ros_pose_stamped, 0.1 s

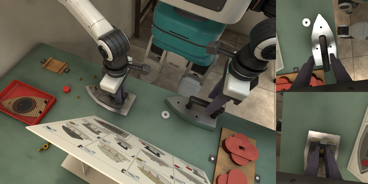R 431 -80 37, 0 0 -100, 99 16 0, 15. L 325 210 120, 0 -1 -100, -99 -13 0, 46. Base. Camera 666 118 580, -46 -24 -86, -52 85 4
right_pose: {position: {x: 0.4310, y: -0.0804, z: 0.0373}, orientation: {x: -0.649, y: -0.761, z: 0.001, w: 0.000}}
right_gripper: {position: 0.0153}
left_pose: {position: {x: 0.3252, y: 0.2104, z: 0.1198}, orientation: {x: 0.753, y: -0.658, z: 0.002, w: 0.002}}
left_gripper: {position: 0.0458}
base: {forward: 0.0000, left: 0.0000, turn_left: 0.000}

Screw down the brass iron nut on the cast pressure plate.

right_pose: {position: {x: 0.4309, y: -0.0804, z: 0.0372}, orientation: {x: -0.491, y: -0.871, z: 0.001, w: 0.000}}
right_gripper: {position: 0.0073}
left_pose: {position: {x: 0.3252, y: 0.2106, z: 0.1196}, orientation: {x: 0.753, y: -0.658, z: 0.002, w: 0.002}}
